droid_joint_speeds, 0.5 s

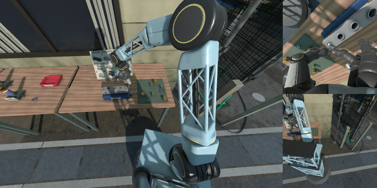R joints -23 34 33 100 -22 52 1, 513 487 989, -1 0 -100, 43 90 0, 9, tips 0 -18 158, 30 96 176, 0 14 160, -30 102 174. Torso joints 485. Base. Camera 10 220 1626, 56 13 -82, 23 -97 0

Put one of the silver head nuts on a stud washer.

[-0.02, 0.03, -0.02, 0.02, -0.02, -0.05, 0.02, 1.00, 0.000, 0.000, 0.000, 0.000, 0.000, 0.000, 0.000, 0.000, 0.000, 0.000, 0.000, 0.000, 0.000, 0.000, 0.000, 0.000]
